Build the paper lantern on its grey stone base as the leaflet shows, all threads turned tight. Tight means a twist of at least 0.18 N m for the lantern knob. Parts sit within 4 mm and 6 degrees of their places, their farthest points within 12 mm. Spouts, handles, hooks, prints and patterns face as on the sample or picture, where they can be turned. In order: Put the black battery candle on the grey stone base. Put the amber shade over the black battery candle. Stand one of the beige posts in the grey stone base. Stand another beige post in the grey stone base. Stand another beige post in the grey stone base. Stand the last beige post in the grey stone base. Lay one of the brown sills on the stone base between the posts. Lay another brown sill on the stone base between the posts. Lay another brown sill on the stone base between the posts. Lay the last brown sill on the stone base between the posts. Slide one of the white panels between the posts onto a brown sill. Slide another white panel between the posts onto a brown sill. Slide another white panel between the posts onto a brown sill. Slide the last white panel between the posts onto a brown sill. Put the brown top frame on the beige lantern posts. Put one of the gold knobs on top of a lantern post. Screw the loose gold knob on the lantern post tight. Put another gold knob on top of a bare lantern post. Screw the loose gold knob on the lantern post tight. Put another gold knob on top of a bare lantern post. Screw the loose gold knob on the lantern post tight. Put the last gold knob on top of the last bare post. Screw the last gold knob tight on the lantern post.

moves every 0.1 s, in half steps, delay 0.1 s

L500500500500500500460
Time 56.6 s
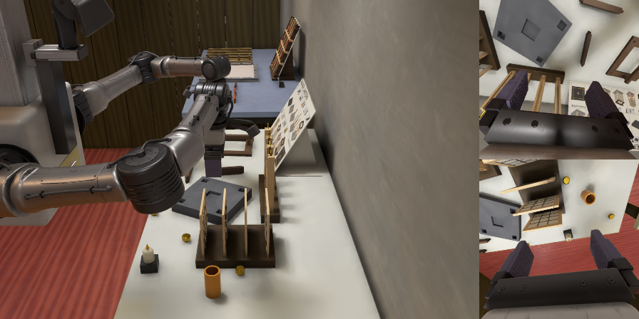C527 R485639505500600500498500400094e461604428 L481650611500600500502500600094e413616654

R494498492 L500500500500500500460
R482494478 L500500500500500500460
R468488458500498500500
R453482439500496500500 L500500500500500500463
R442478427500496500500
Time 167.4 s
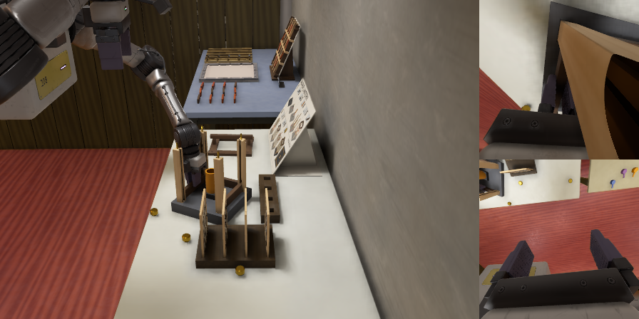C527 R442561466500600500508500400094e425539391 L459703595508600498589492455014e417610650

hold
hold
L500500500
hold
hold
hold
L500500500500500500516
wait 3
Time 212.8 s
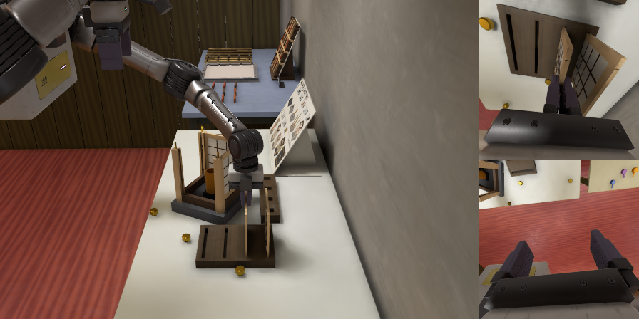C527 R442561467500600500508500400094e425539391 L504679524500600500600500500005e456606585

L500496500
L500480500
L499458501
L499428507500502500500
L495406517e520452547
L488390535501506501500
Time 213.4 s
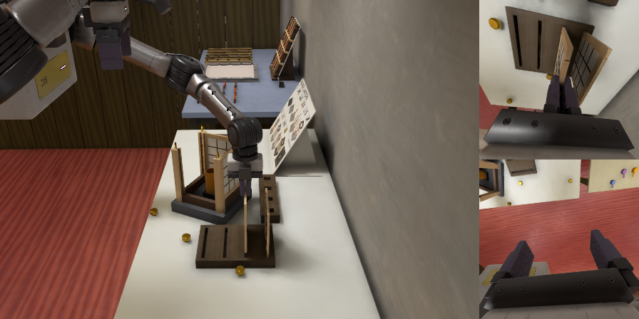C527 R442561466500600500508500400094e425539391 L504668525500600500600500499005e458603589

L482384553501510501500
L474386571499512501500
L470390578499512501500
L469394582501514501500
L471394581501514501500
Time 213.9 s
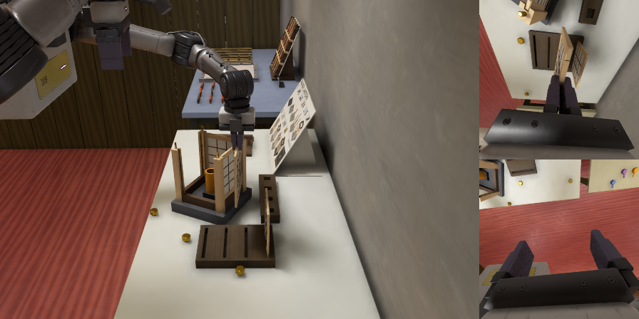C527 R442561467500600500508500400094e425539391 L498639541500600499599500490005e459589611

L469396582499514501500e477440589
L468398587499514501500
L464410597501516501500
L461426607501518501500
L456446616500520503500
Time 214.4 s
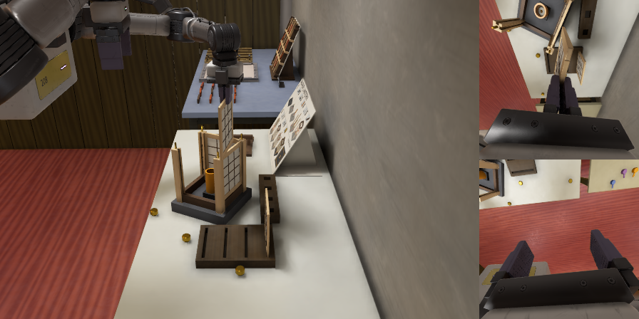C527 R442561467500600500508500400094e425539391 L489614563500600500597500477005e453575633

L456456621499522501500
L457464620500522500500
L458468616500520500500
L463486598501516501500
L469506580501512501500
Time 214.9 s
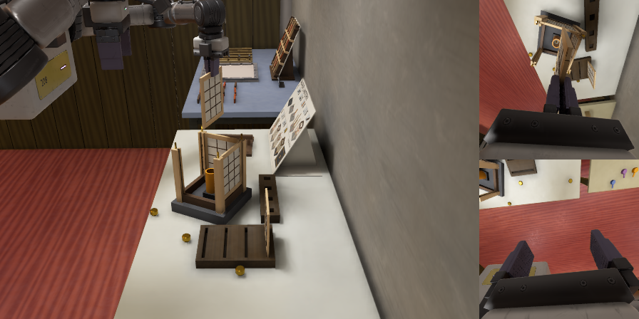C527 R442561467500600500508500400094e425539391 L478603593500600499591499459005e432568657

L479534554500510500500e448496534
L488550535500506500500e467502519
L495546517e481514510
L499532504e492514503
L500518500e500504500
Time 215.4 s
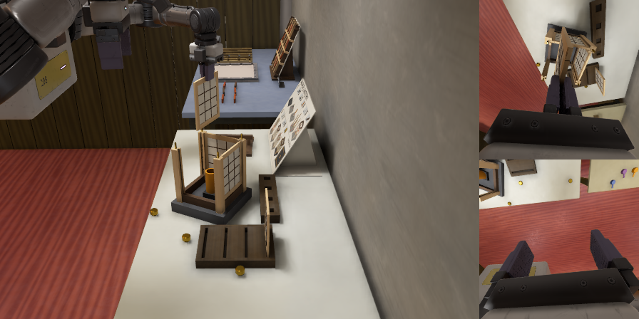C527 R442560467500600500508500400094e425539391 L474612604500600500589500454005e420568665

hold
hold
hold
L484502491500502500500
L468502482
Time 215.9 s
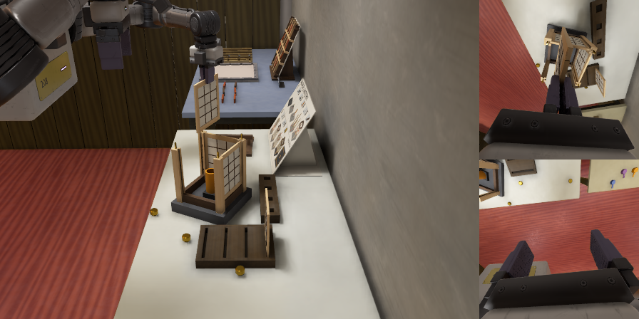C527 R442561467500600500508500400094e425539391 L474614604500600500589500454005e420569665

L449504473500502500500
L440504468
L444504469499502501500
L455508476499502501500
L474518487
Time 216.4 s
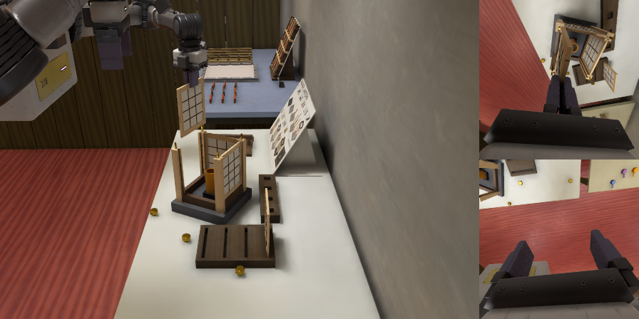C527 R442561466500600500508500400094e425539391 L461615597500600499588500452005e418569666

L487528494
L497528497
L500522497
L501512501
hold
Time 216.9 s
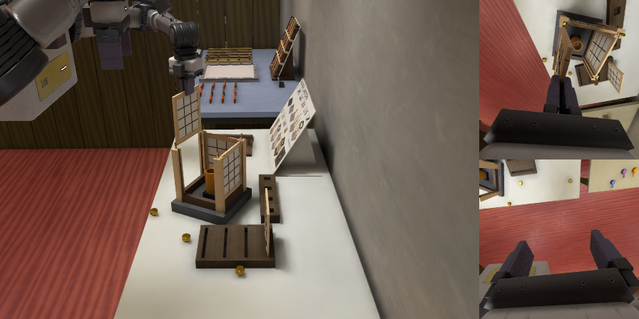C527 R442561466500600500508500400094e425539391 L459621595500600499588500452005e417572666

hold
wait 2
L500502500
L499504499500502497500
L499508499
L499510501
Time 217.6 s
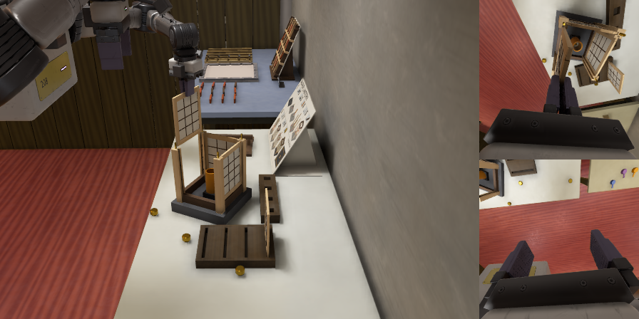C527 R442561467500600500508500400094e425539391 L458621595501600499587499451005e417572666

L501512501
L500512500
L500512500
L500510500
hold
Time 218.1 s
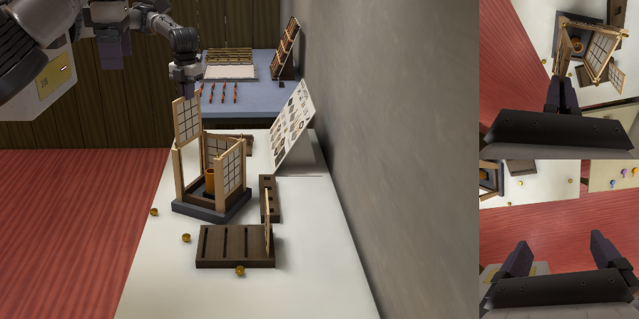C527 R442561466500600500508500400094e425539391 L458624596501600499587499451005e417573666

hold
hold
L500514500
L500532500500498500500
L501552499
L501566499500496500500
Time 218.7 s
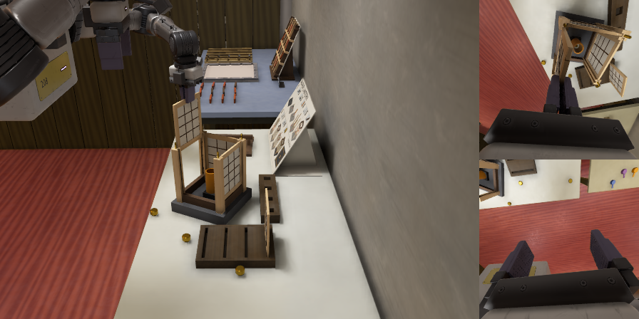C527 R442561467500600500508500400094e425539391 L458628596501600499588499452005e417575666

L501580499
L500588500
L500588500
L500582500e506526487
L500568500
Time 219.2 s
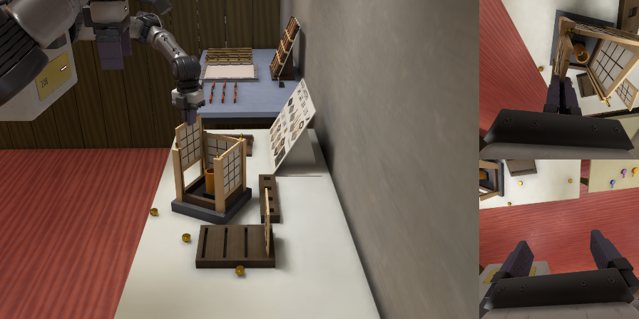C527 R442561466500600500508500400094e425539391 L459648595501600499588499453005e417583664

L501554501
L500540500
L500528500
L500520500
L500516500
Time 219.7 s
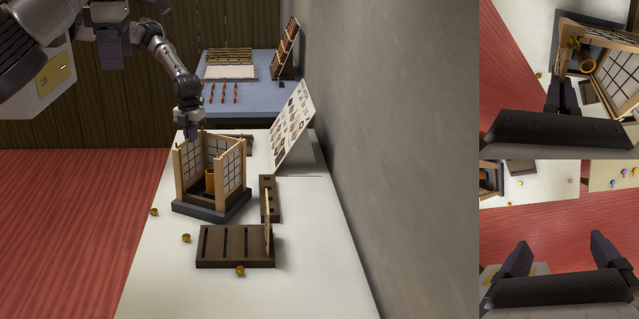C527 R442561466500600500508500400094e425539391 L459662595501600499588499453005e418588661

hold
hold
L500504500500500500521
hold
hold
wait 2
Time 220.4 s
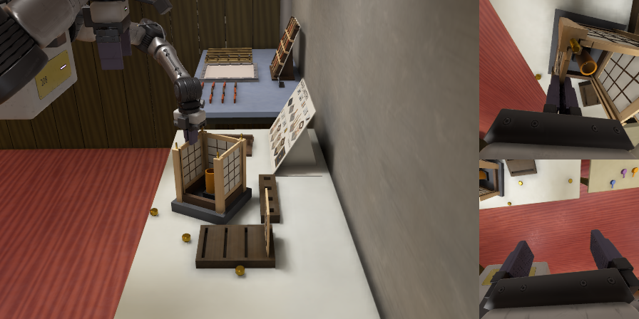C527 R442561467500600500508500400094e425539391 L459663595500600499588499453005e419589661

hold
L500498500
hold
L500496500
L500480500
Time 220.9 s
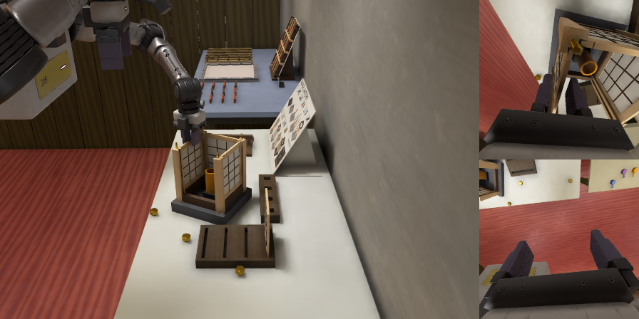C527 R442561467500600500508500400094e425539391 L459664595501600499588499453026e418589661

L500460500
L503436497
L509422492500498500500
L523426477500494500500
L535446461501492501500
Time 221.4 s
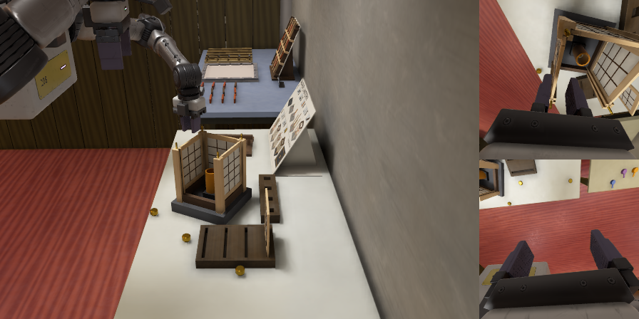C527 R442561467500600500508500400094e425539391 L460650594501600499589499454026e418584663

L553474438501488501500
L569496420500484500500
L580510408500482500500
L584516403500482500500e587528406
L586520400500480500500e582522399
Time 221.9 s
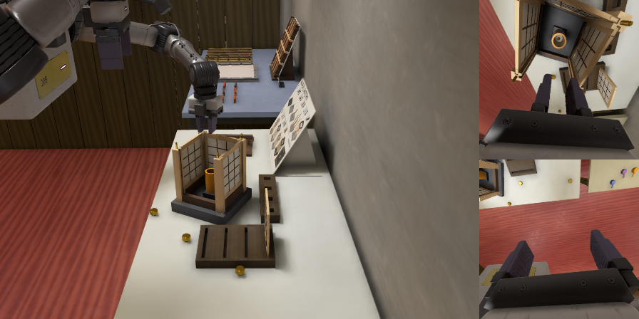C527 R442561467500600500508500400094e425539391 L476646576500600500594500466026e435588649

L588522402500480500500
L587530403500480500500
L584538406499482499500
L580550408500482497500
L579558412501482499500
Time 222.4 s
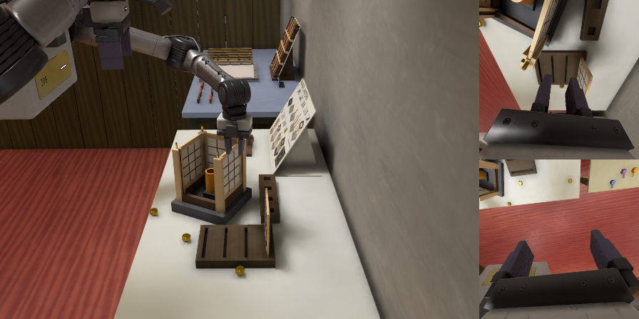C527 R442561467500600500508500400094e425539391 L498653551499600499598500482026e453594621

L573560415501482499500
L568556424499484499500
L557548436500488497500
L547538451501490499500
L533526466501492499500
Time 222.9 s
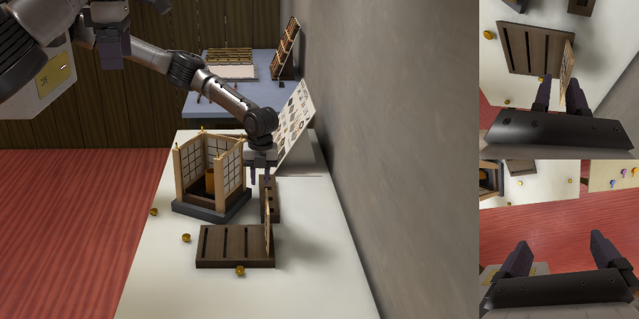C527 R442561467500600500508500400094e425539391 L515667531499600500600501496026e459600589

L523518480
L511510494
hold
L501502501499500499500
hold
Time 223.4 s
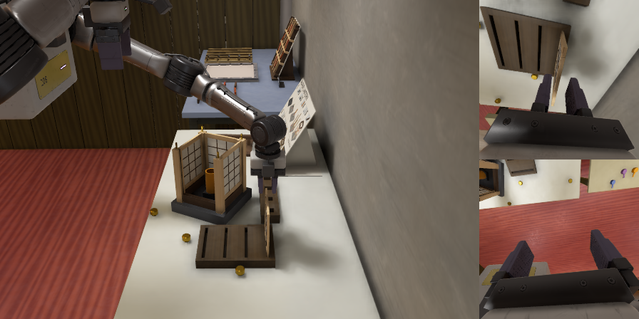C527 R442561467500600500508500400094e425539391 L519670527500600500600500499026e459600577

hold
L498512496
L500524492
L498534487
L499534489
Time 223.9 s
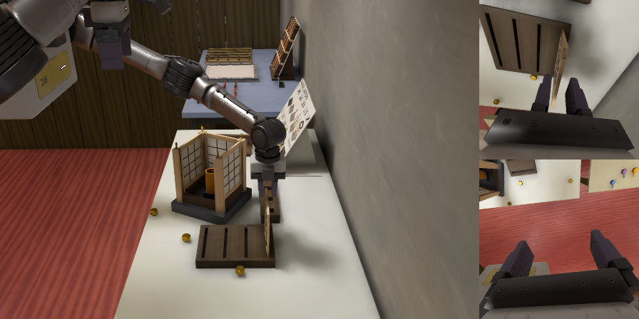C527 R442561467500600500508500400094e425539391 L519673526500600500600500499026e458601575

L500528492501498499500
L500520494
hold
hold
hold
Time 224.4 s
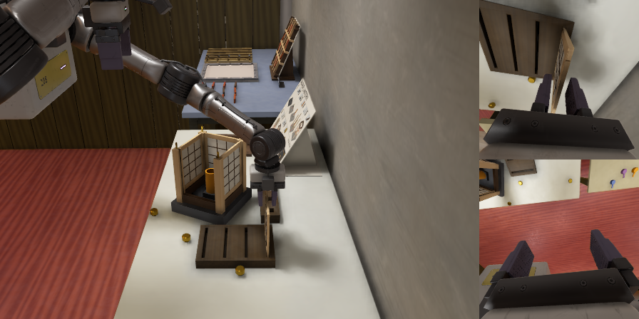C527 R442561467500600500508500400094e425539391 L519679524500600500600500500026e456603568

hold
hold
L500500500500500500474
hold
hold
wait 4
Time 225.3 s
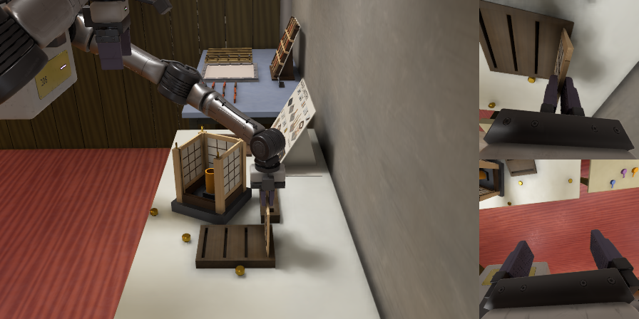C527 R442561467500600500508500400094e425539391 L519679524500600500600500500006e456603568

hold
L500490500
L500474500
L499448501500504500500
L495422506499510501500e523468561
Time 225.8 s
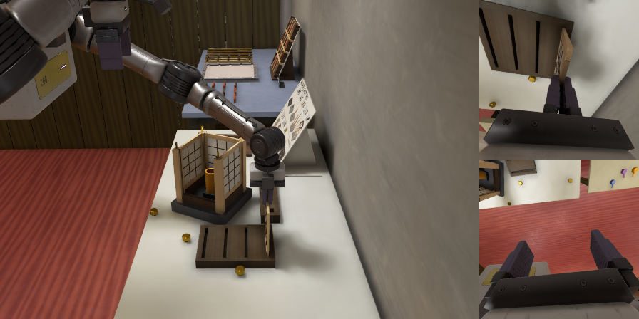C527 R442561466500600500508500400094e425539391 L519676524500600500600500500005e457603570

L484402512499524501500
L469392523500546500500
L451392531500566500500
L440398537500582503500
L436404542500588503500e504450592
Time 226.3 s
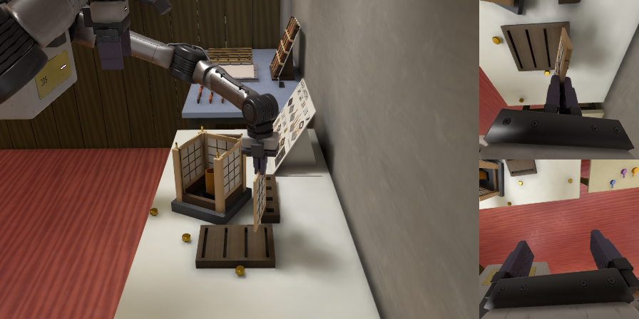C527 R442561466500600500508500400094e425539391 L513652528501600500595499470005e462593591

L434406543500592503500e501444586
L434406543501592501500
L434406543501592501500
L434406541499592501500
L436406542499592501500
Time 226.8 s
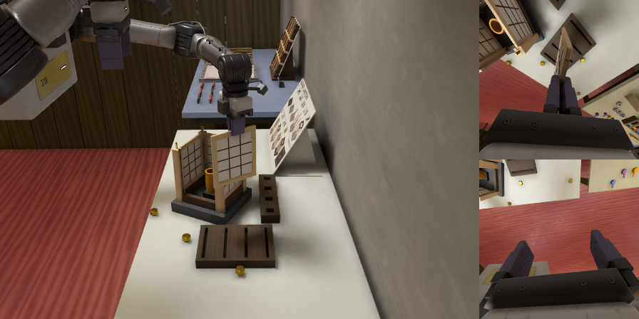C527 R442561467500600500508500400094e425539391 L496628539501600500545500411005e461580613

L437412540501588501500
L443422537501580501500
L451444531500568503500
L462470525500554503500
L474500517500540500500
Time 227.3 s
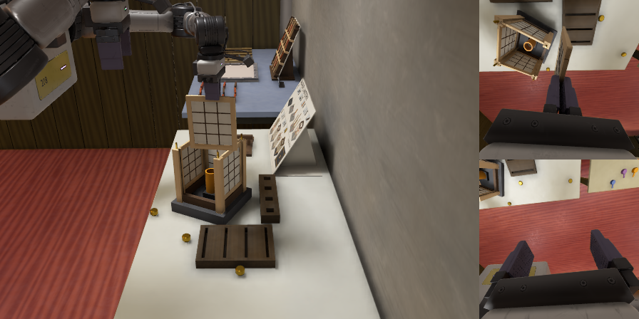C527 R442561467500600500508500400094e425539391 L481607549501600500474500403005e457569627

L482528511500526500500
L489540506499514501500
L495534503499506501500
L499522501500502500500e497506503
L500510500e500498500
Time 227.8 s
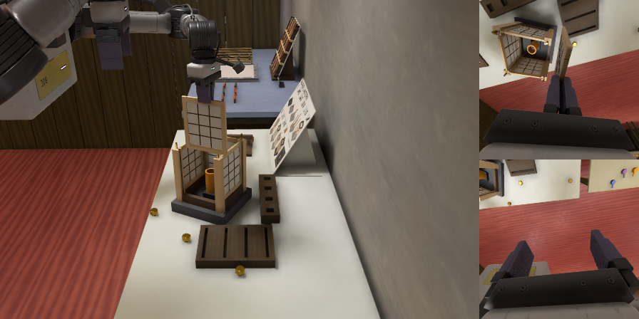C527 R442561467500600500508500400094e425539391 L476612552500600499454499411005e455572631

hold
hold
hold
L492500515
L483500531
L473502548
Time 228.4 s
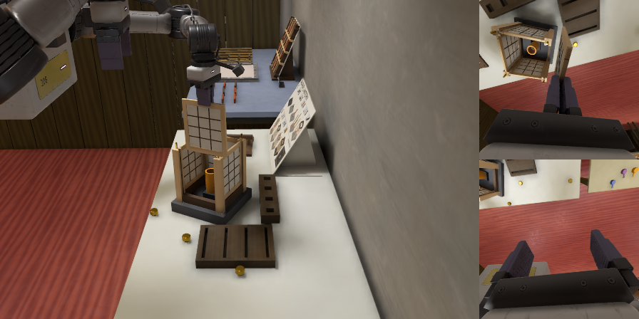C527 R442561466500600500508500400094e425539391 L476614553500600500454500411005e454572632

L468504557
L468506554501502501500
L474508544
L484516526
L494524513
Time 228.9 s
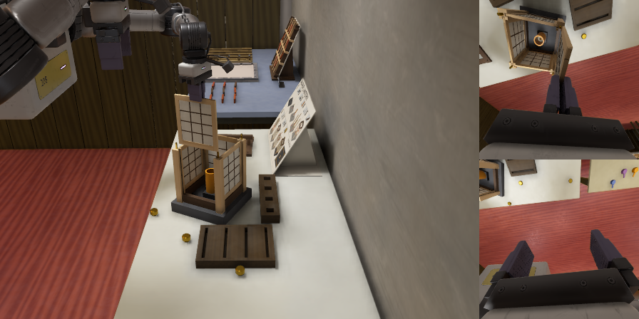C527 R442561467500600500508500400094e425539391 L469615565500600500453500412005e445572644

L497526503
L500522500
L500514500
hold
hold
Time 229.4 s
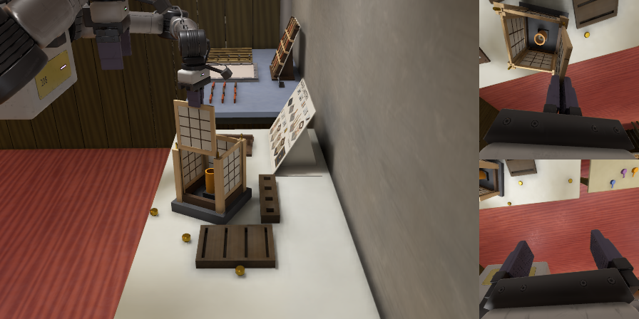C527 R442561466500600500508500400094e425539391 L468620567500600500453500412005e444575645

hold
L500500500501500499500
L500502500501498499500
L501504499
L500508500
L500510500
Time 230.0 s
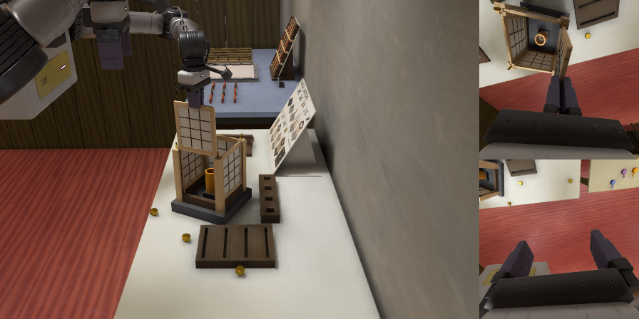C527 R442561467500600500508500400094e425539391 L468621567500600501454501411005e444575645

L500512500
L500512500
L500512500
L500508500
L500504500
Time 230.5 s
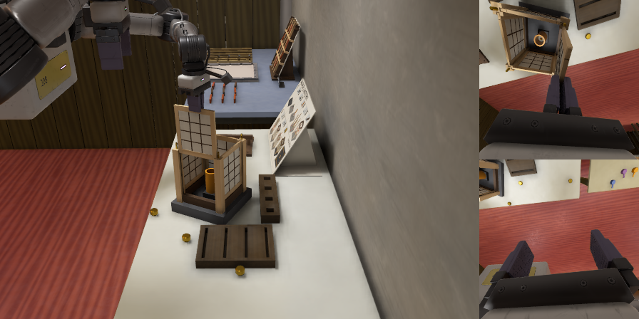C527 R442561467500600500508500400094e425539391 L468624567500600501454501411005e443576645

hold
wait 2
L500514500
L501532501
L500552500
L500566500
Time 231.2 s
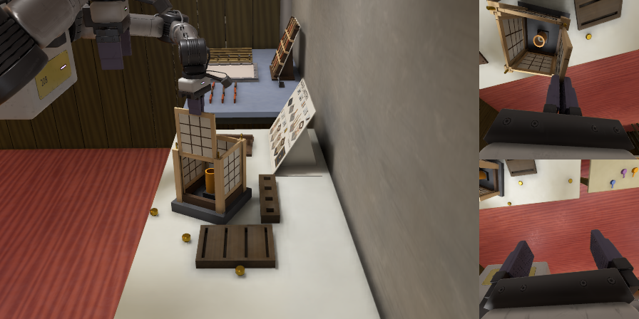C527 R442561467500600500508500400094e425539391 L468627567500600501454501411005e443578644

L500580500
L500588500
L500588500e494536492
L500582500e495532490
L500568500
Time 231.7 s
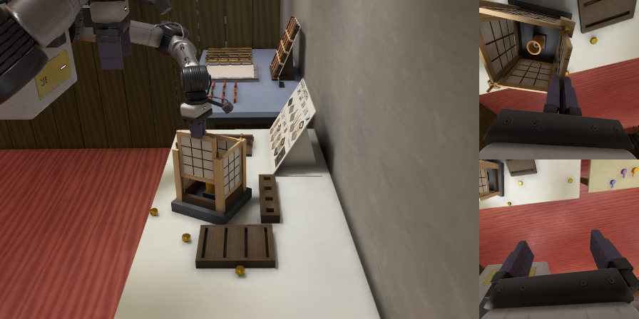C527 R442561466500600500508500400094e425539391 L468648567500600501454501411005e442588643

L500556500
L500540500
L500528500
L500520500
L500516500
